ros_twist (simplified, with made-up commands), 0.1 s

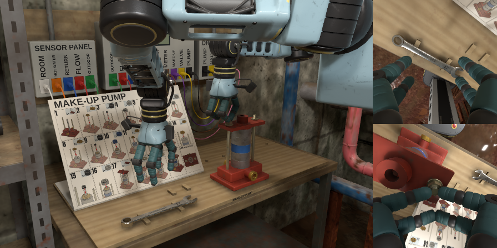R 407 -2 199, 0 0 -100, -20 98 0, 7, tips 19 -11 109, 19 12 109, -19 6 107, -19 -6 107. L 438 238 122, 1 -1 -100, 29 -96 1, 68, tips 18 43 131, 19 -42 131, -19 -42 131, -19 42 131. Base. Camera -110 757 464, 63 -73 -28, -76 -65 0

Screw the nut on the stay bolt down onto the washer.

right_twist: {linear: {x: -0.003, y: 0.001, z: -0.001}, angular: {x: 0.01, y: 0.01, z: -0.03}}
right_gripper: {position: 0.000}
right_thumb: {thumb_x: 0.000, thumb_y: 0.000, thumb_z: 0.000}
right_index: {index_x: 0.000, index_y: 0.000, index_z: 0.000}
right_middle: {middle_x: 0.000, middle_y: 0.000, middle_z: 0.000}
right_ring: {ring_x: 0.000, ring_y: 0.000, ring_z: 0.000}
left_twist: {linear: {x: 0.000, y: 0.000, z: 0.000}, angular: {x: 0.00, y: 0.00, z: 0.00}}
left_gripper: {position: 0.068}
left_thumb: {thumb_x: 0.000, thumb_y: 0.000, thumb_z: 0.000}
left_index: {index_x: 0.000, index_y: 0.000, index_z: 0.000}
left_middle: {middle_x: 0.000, middle_y: 0.000, middle_z: 0.000}
left_ring: {ring_x: 0.000, ring_y: 0.000, ring_z: 0.000}
cmd_vel: {linear: {x: 0.000, y: 0.000}, angular: {z: 0.00}}
